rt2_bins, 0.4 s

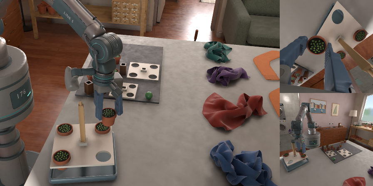R 635 -215 1017, -7 -4 -100, -75 -65 8, 54. Base. Camera 960 -966 1679, -21 79 -57, 96 29 5

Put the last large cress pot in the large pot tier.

0 143 62 114 128 127 122 132 128 128 128
